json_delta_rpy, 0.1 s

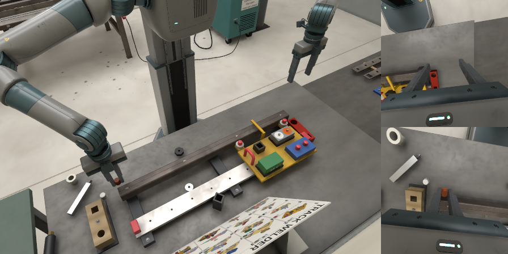R 416 -501 78, 1 0 -100, 4 100 0, 20. L 423 359 179, 0 0 -100, 5 100 0, 90. Base. Camera 926 -448 835, -58 30 -76, 51 86 -5

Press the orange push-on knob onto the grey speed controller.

{"right": {"position": {"x": 4.1, "y": 17.4, "z": 10.0}, "grip": 0.00}, "left": {"position": {"x": -0.3, "y": -0.1, "z": 0.1}}}
